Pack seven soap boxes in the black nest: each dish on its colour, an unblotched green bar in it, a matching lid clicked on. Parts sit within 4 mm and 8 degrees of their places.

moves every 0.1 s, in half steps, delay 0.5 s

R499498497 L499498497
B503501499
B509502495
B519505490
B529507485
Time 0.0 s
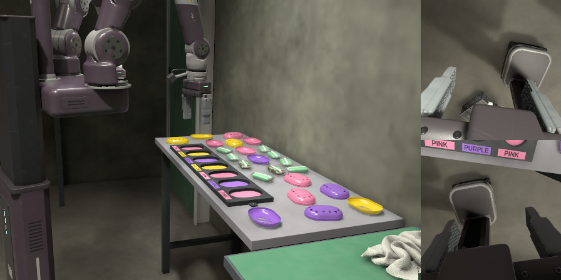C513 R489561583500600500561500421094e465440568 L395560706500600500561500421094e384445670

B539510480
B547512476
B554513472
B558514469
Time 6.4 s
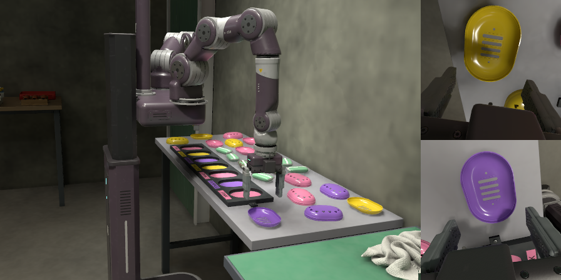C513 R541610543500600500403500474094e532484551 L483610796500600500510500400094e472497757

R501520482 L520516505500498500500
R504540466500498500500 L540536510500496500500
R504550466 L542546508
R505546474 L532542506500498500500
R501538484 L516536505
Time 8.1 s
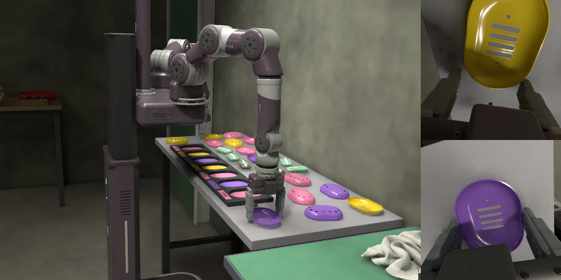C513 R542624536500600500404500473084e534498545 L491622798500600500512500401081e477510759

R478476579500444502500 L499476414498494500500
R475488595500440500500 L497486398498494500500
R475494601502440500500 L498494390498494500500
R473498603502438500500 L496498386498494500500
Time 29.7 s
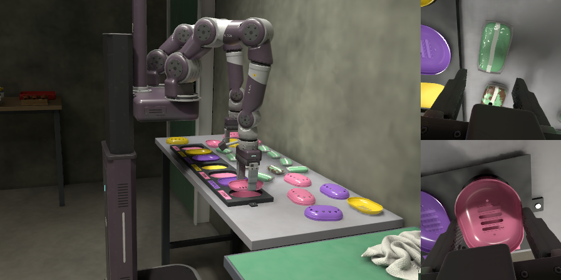C513 R532616584500600500533500406084e534489583 L530609690500600500597500523066e513485693

R498522502 L496528506
R498512500 L496516502
R498506500500500498510 L498510500500500498480
R498502502500500500509
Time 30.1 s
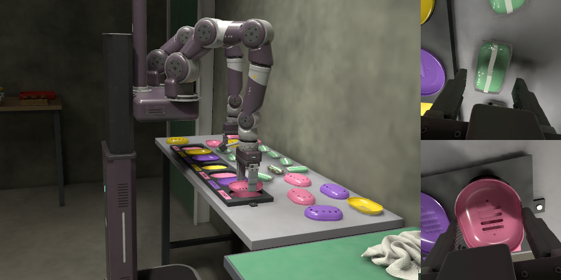C513 R532618584500600500533500406084e535490583 L528617697500600500598500522066e516491697

R498500502500500500500 L498500502
hold
R498494502 L498494502
R498472502 L500472500500500500496
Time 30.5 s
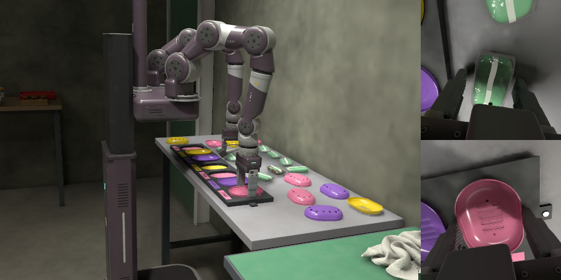C513 R532622584500600500533500406084e537495582 L528623698500600500598500521066e518497699

R498448504500502500500 L498446500500504500500
R501444514500512500500 L488438497500518500500
R506454532500526500487 L478444493500534500500
R515468561500542500500 L465460486500552502500
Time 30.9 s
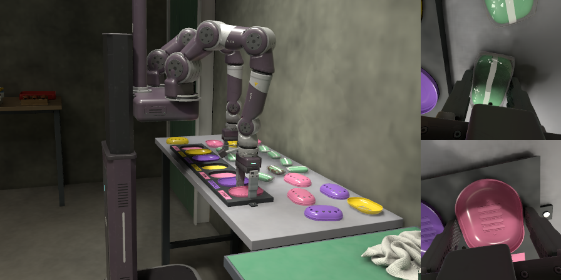C513 R532622584500600500533500406093e537495582 L528623698500600500598500521049e517498699

R521480585500554500486 L453476481500566502500
R526490602500558500500 L443488477500574502500
R528494606502558498500e526496604 L437494474498574500500
R526496608502558498500 L433500474500574500500
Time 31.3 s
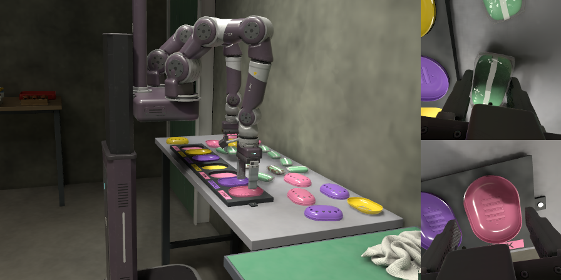C513 R533613586500600500527500404090e535487585 L527613697501600500599499513049e514490699

R526498608502560498500 L433502474500574500500
R526500608502560498500 L433502476500574500500
R528500606502558500500 L437502476498574500500
R523498587502554500500 L447504479498570502500
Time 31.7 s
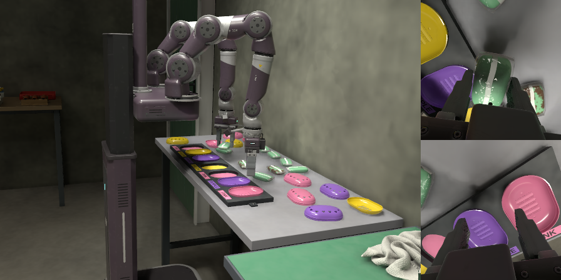C513 R538610604500600499490499401066e538482602 L518609693500600500594500466049e509483695

R518498565502546500500 L461510484500560502500
R512498537502528498500e481504519 L478524493500536500500e533522478
R507496514e482502503 L490532497
R504496502500502500500e488500495 L498524504
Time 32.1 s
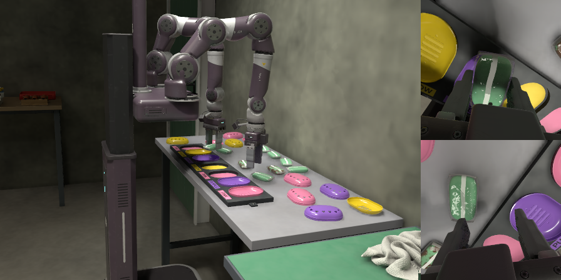C513 R544610626500600499450499414066e540482624 L505609688501600500563500423049e496483690

Re496500496 L498508500e584516469
hold
hold
L498500500500500500500
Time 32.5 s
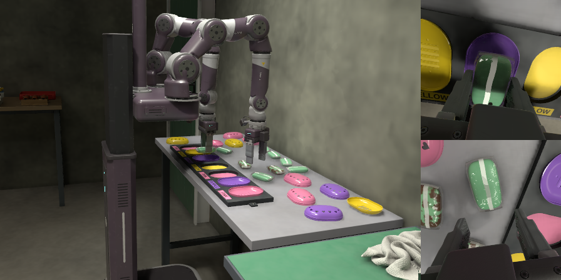C513 R547610637500600500428500430066e538483634 L498614685500600500533500406049e496487686

hold
hold
R513520483
R528542468500498498500 L500502500
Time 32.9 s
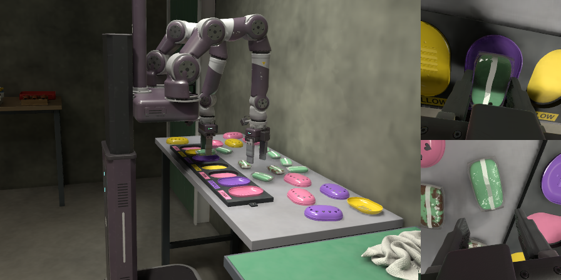C513 R547610637500600500428500430066e537483634 L498615685500600500533500406049e505489682

R528552464 L502512500
R522550473 L500524498500498500500
R509540486 L496526500
R500530496 L496520502
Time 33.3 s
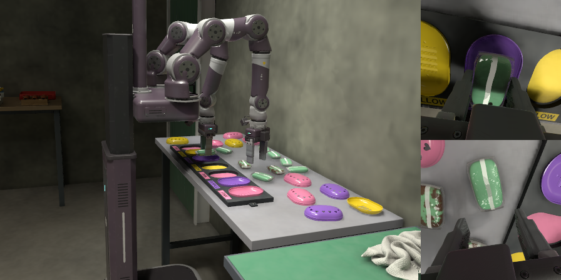C513 R548611636500600500428500430066e539484633 L498615685500600500533500406049e507489682

R498518500 L498512502
R498508502500500500480 L498508500500500500510
R498502502 L498502500500500500506
hold
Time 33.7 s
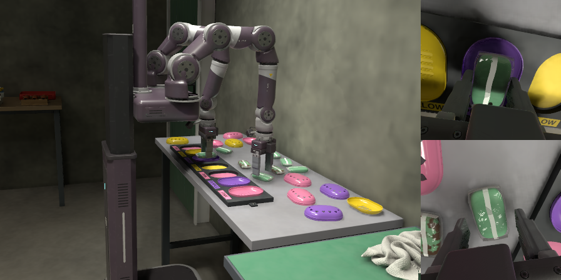C513 R553621630500600500429500430066e543493629 L499618685500600500534500406049e508492681

hold
R498494500 L500496500
R498472500500500500496 L500472500
R496448500500496500500 L500450504500498498500
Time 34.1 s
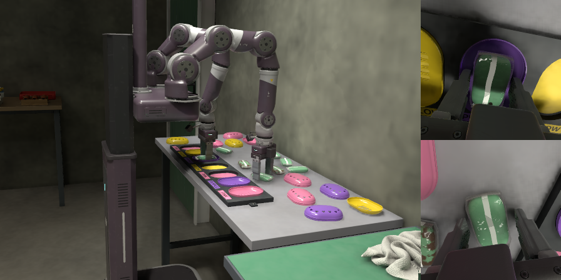C513 R553624630500600500429500430052e545497629 L498621685500600500534500406056e509496681

R486438493500484500500 L499446518500486500500
R473444484500468500500 L500458536500472500520
R458458470500450500500 L508474565500456500500
R442474459498436500500 L513488589500444500525
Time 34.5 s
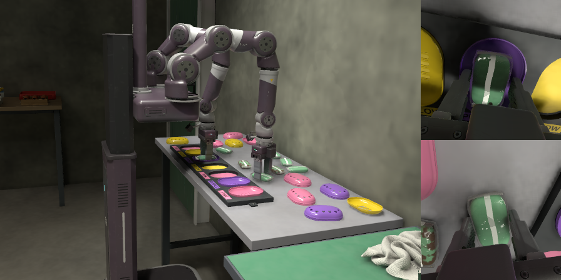C513 R553623630500600500429500430049e545497629 L498620685500600500534500406055e509495681

R431488450498430500500 L516496605500438500500
R425494446498428500500 L516498611502436500500
R421498445498428502500 L516496613502436500500
R425500446498430502500 L516492613502438500500
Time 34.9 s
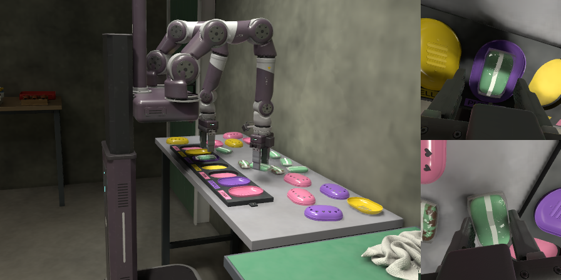C513 R549612628501600500441501419049e541486627 L499610690500600500546500411075e506485686

R438504454498434500500 L518492615502438500500
R454510467498442500500 L520496615502436500500
R473524482498466500500 L518500615502436500500
R490534493498488500500 L518500611502438500500
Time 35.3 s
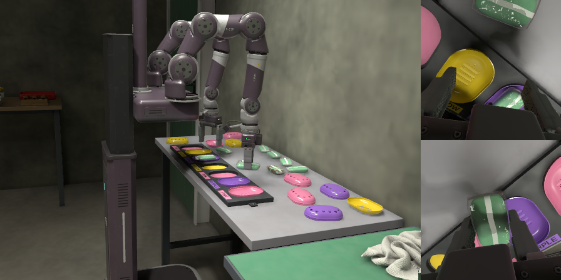C513 R535610617501600501487501401049e534483618 L503610711500600499580499439094e508484709

R498524500 L517498591502442500500
R500508500 L514496567500450500500
R496498498500500500500 L504498536500470500500
R496498498 L497500512502488500500
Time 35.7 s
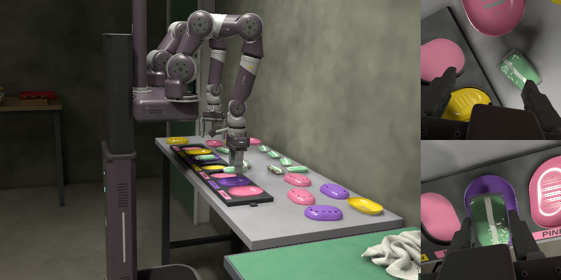C513 R524611609500600501531501405049e532484609 L506609735500600499598500480094e503482731

hold
L500498500
hold
hold
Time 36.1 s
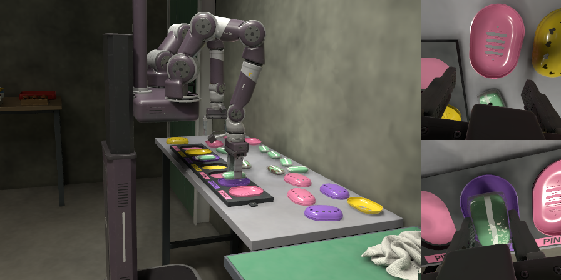C513 R523616609500600500533500406049e534489608 L509609752500600499598501520094e498484744

L495520518
R498500500 L494540536500498498500
R500512502 L492550540
R502524504500498500500 L494548532
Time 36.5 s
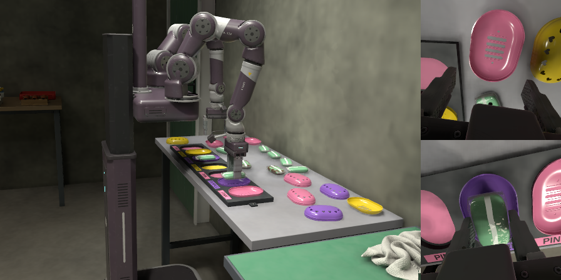C513 R523616609500600500533500406049e534489608 L509609752500600500598500521094e498484744

R502526502 L495540516500498500500
R500520498 L498528504
R498514498 L498514498
R498508498500500500510 L496508498500500500487
